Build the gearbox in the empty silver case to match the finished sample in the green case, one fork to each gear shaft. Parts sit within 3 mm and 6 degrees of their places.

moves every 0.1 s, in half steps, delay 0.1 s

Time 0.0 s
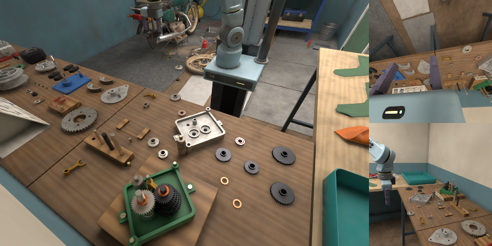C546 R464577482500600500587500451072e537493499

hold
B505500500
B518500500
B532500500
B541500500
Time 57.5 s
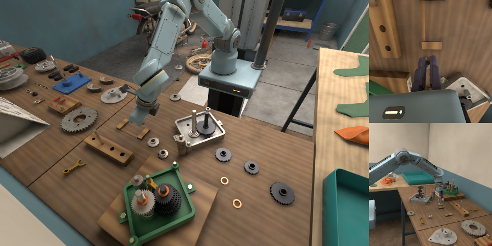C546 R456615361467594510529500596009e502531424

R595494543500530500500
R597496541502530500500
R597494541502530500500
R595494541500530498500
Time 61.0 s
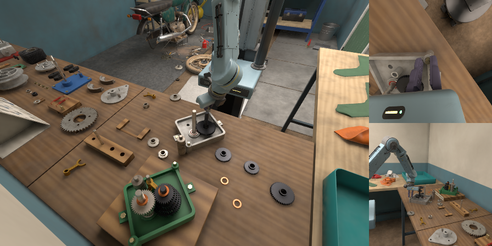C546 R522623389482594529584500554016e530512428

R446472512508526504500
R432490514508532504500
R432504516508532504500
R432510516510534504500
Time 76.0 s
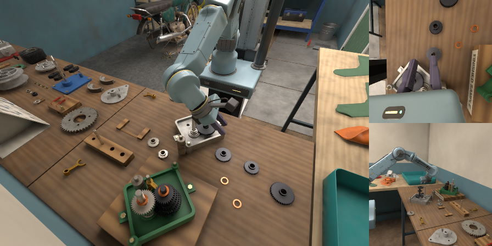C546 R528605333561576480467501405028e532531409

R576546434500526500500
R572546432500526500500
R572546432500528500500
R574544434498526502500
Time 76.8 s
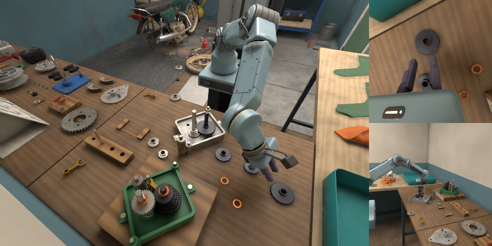C546 R561624304548577458433501425028e556547396

R541526463498516500500
R519514479
R506506494
hold
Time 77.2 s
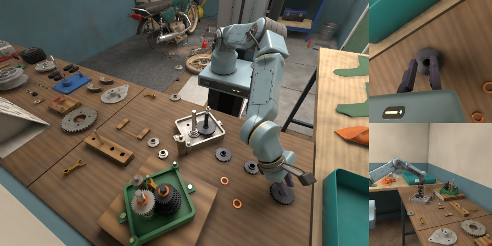C546 R568628297544577453427500432028e563555393

hold
R498506498
R498514498
R498516498
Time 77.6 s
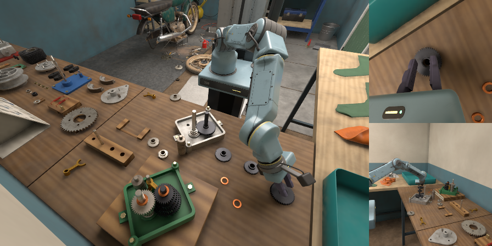C546 R568629297544576453427500432028e563556393

R500512500
R500510500
R500510500
hold
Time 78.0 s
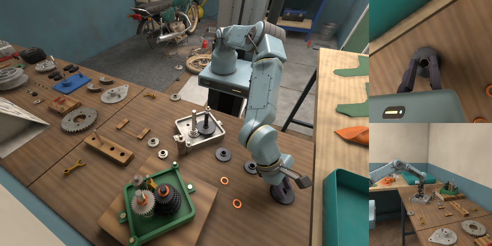C546 R567632296544576453427500432028e563558392

hold
hold
R500500500500500500473
hold
hold
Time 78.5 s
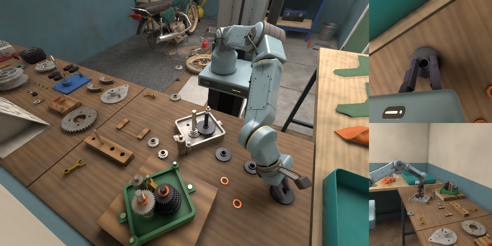C546 R567632296544576453427500432022e563558392

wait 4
R500500500
hold
hold
R498472504500502500500
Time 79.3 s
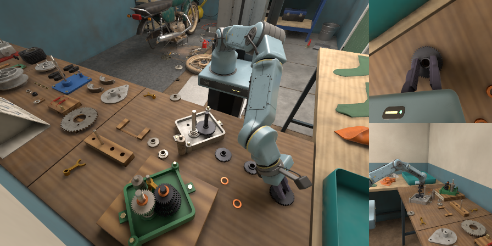C546 R567632296544576453427500432022e563558392

R492442510
R479420527500504500500e507434528
R463418543502508500500
R450428560500510500500
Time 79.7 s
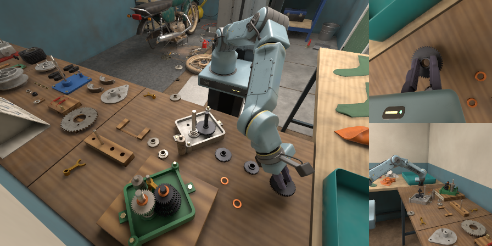C546 R564620300542577452425500434022e563549396

R440448572500510500500
R432462578500512500500
R431470582502514500500
R429474582502514500500
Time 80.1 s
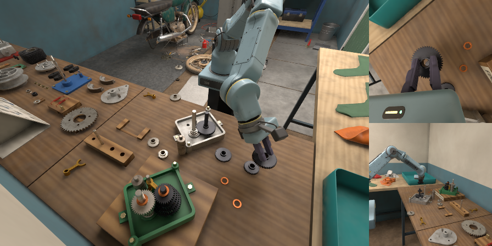C546 R551609317538576448419500441022e560530407

R431476580500514500500
R429476582500514500500
R431476582500514500500e480454549
R429476582500514500500
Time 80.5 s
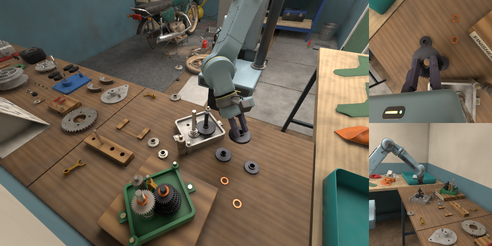C546 R536603335532577444413500450022e554517418

R429476584500514500500
R427482584502514500500
R432492578502512500500
R450508560500510500500
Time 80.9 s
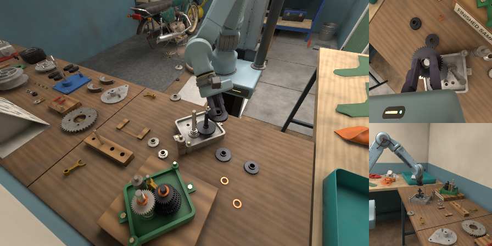C546 R520599353526577441408500460022e549508429

R465520539500508500500
R485518517
hold
hold
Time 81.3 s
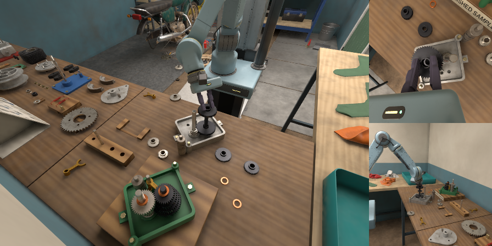C546 R514602360523577440407500464022e545507432

R500498500
hold
R498502500
R498506500
R500508500
R500510500
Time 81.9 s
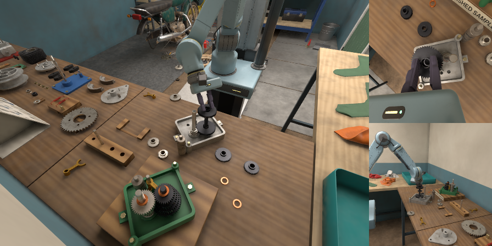C546 R514603360523577440407500464022e545507431

R500510500
R500510500
hold
hold
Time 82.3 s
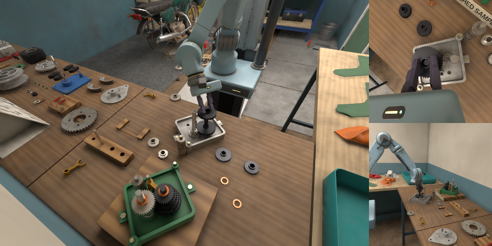C546 R514605360523577440407500464022e544508430

R500498502
hold
R500502500
R500522500
R500546502
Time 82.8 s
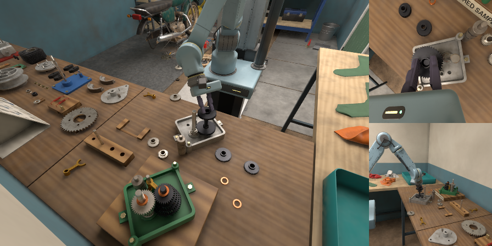C546 R514606360523577440407500464022e544508430

R500556502
R500554500
R500540500
R500526502
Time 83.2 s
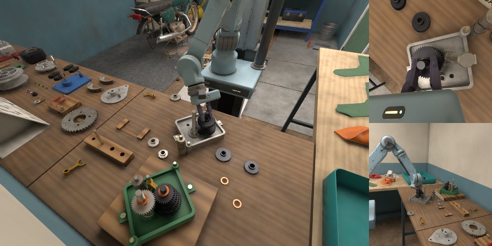C546 R514617360523577440407500464022e542514423

R500512502
hold
hold
R500500500500498500510
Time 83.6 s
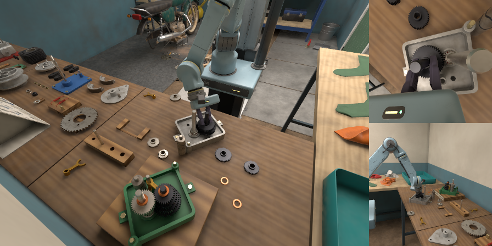C546 R514621361523577440407500464022e541516421

R498500498500498500506
hold
hold
hold
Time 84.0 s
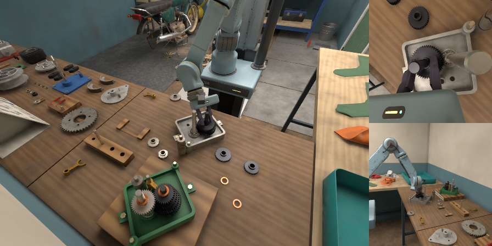C546 R514621360524577441407500463028e540516421

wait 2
R500472500
R500442500
R500418502
R496406498e522458551
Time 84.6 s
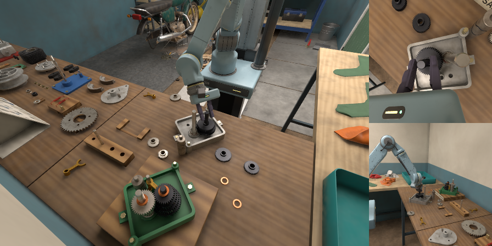C546 R514612360524577440407500463028e542512425

R480404489e515470542
R461418475
R437456460
R420488449
